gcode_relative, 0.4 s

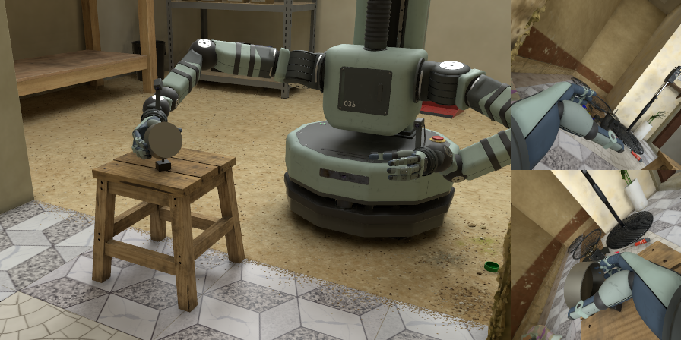R 636 -315 363, 36 93 -5, 90 -36 -26, 76, tips 14 -8 104, 18 80 106, 3 81 105, -11 79 102. L 490 150 347, 59 -81 3, -80 -59 -14, 81, tips 13 10 103, 18 -89 104, 3 -89 105, -11 -90 102. Camera 1511 370 699, -83 -43 -35, -46 89 1

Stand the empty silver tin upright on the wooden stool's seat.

T1 G91 G1 X-0.2 Y0.6 Z9.3 A-5.4 B2.8 C0.9 S60.8
T1 M100 (thumb) -1.7 -0.1 0.0
T1 M100 (ring) -1.1 -1.1 -0.3
